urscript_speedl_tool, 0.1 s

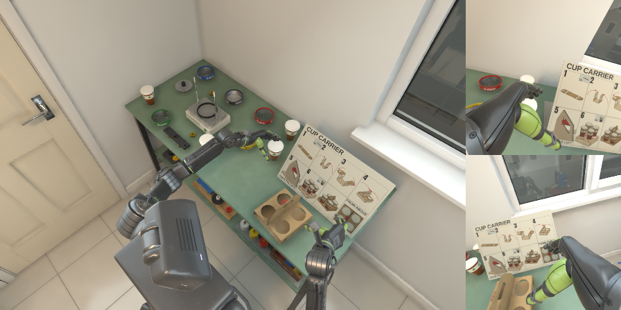R 286 1021 447, -17 68 72, 96 -4 26, 96, tips 15 -12 123, 21 104 125, 4 106 125, -12 107 122, -28 103 103. L 147 1084 821, 72 61 -33, -46 6 -89, 96, tips 15 13 123, 21 -106 124, 4 -106 125, -13 -107 122, -28 -105 102. Base. Camera 1266, -2 81 59, 100 3 0

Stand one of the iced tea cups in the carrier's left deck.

speedl(in_tool([-0.010, 0.004, -0.044, -0.13, -0.09, 0.29]), a=5) # right
rq_move(0) # right
set_thumb([0.000, 0.000, 0.000]) # right
set_index([0.000, 0.000, 0.000]) # right
set_middle([0.000, 0.000, 0.000]) # right
set_ring([0.000, 0.000, 0.000]) # right
set_little([0.000, 0.000, 0.000]) # right
speedl(in_tool([-0.064, -0.178, -0.027, 0.43, -0.27, -0.47]), a=5) # left
rq_move(0) # left
set_thumb([0.000, 0.000, 0.000]) # left
set_index([0.000, 0.000, 0.000]) # left
set_middle([0.000, 0.000, 0.000]) # left
set_ring([0.000, 0.000, 0.000]) # left
set_little([0.000, 0.000, 0.000]) # left
set_base([0.000, 0.000, 0.00])
